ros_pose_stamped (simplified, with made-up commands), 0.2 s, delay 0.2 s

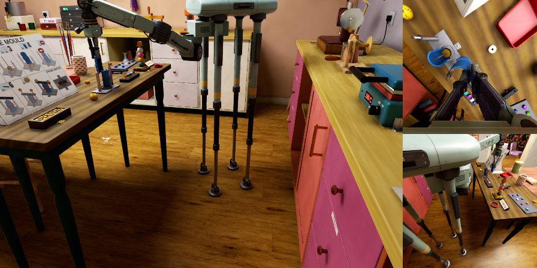R 765 158 1026, -1 -1 -100, 51 -86 1, 6. Base. Camera 648 1724 1285, -24 -87 -43, -96 27 -1
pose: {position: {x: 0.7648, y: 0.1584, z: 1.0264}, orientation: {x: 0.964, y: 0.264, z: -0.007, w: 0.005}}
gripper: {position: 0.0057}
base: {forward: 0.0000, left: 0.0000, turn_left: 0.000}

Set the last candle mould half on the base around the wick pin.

pose: {position: {x: 0.7603, y: 0.2152, z: 0.9939}, orientation: {x: 0.971, y: 0.240, z: -0.004, w: 0.003}}
gripper: {position: 0.0000}
base: {forward: 0.0000, left: 0.0001, turn_left: 0.000}
